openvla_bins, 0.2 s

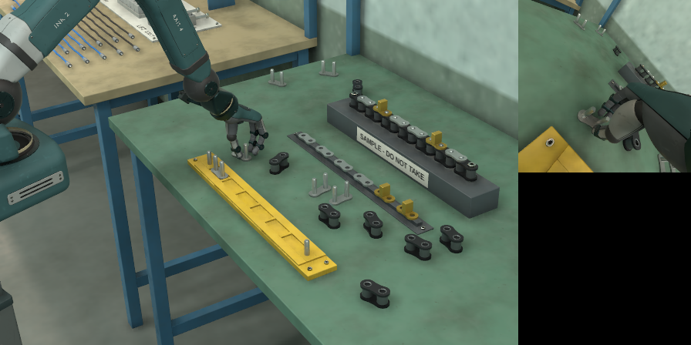R -30 -51 1947, 5 86 50, 79 -34 51, 20, tips 15 29 124, 21 65 125, 4 64 125. Base. Camera 950, -5 -86 -50

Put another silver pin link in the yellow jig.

123 130 126 128 128 128 31 128 128 128 128 127 128 128 127 128 128 128 128
